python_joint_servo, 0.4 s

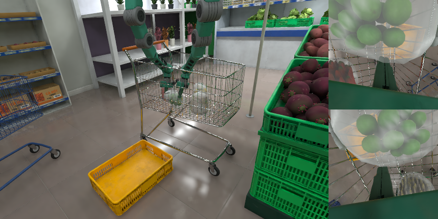R joints -44 -1 22 33 42 -71 -28, 194 65 619, -29 18 -94, 94 -15 -32, 0. L joints -1 -10 21 40 30 -85 -88, 218 211 594, -35 -8 -93, -88 37 30, 0. Torso joints 418. Base. Camera -1009 -610 1220, 73 51 -45, 54 -84 -7
right.servo_j([-0.773, -0.020, 0.384, 0.569, 0.734, -1.239, -0.495])
right.gripper.move(0.000)
left.servo_j([-0.018, -0.180, 0.363, 0.698, 0.518, -1.476, -1.532])
left.gripper.move(0.000)
torso.move(0.418)
base.move(0.000, 0.000, 0.000)

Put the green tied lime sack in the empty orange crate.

right.servo_j([-0.734, -0.050, 0.422, 0.620, 0.659, -1.233, -0.496])
left.servo_j([-0.056, -0.251, 0.417, 0.791, 0.502, -1.433, -1.489])
